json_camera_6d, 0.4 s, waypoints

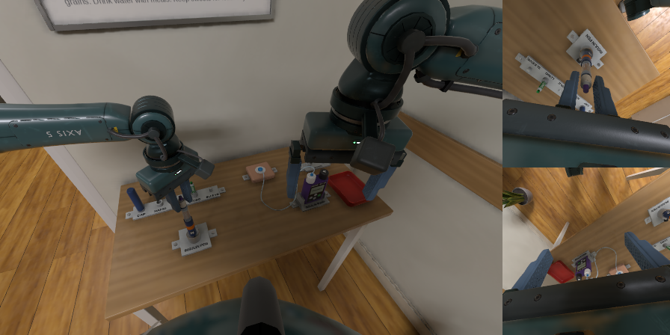R 123 35 325, 0 74 67, -100 -2 2, 110. L -157 77 476, -1 73 68, -59 54 -59, 23. Base. Camera 545, 0 -74 -67
{"right": {"position": [0.123, 0.035, 0.325], "rotation": [-0.033, 0.672, -0.740, -0.999, -0.023, 0.023], "gripper": 0.110}, "left": {"position": [-0.157, 0.077, 0.476], "rotation": [0.804, 0.409, -0.431, -0.594, 0.543, -0.594], "gripper": 0.023}, "base": [0.000, 0.000, 0.000]}

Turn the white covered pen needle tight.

{"right": {"position": [0.123, 0.035, 0.325], "rotation": [-0.033, 0.672, -0.740, -0.999, -0.024, 0.023], "gripper": 0.110}, "left": {"position": [-0.158, 0.078, 0.476], "rotation": [0.981, -0.124, 0.148, 0.193, 0.664, -0.722], "gripper": 0.023}, "base": [0.000, 0.000, 0.000]}
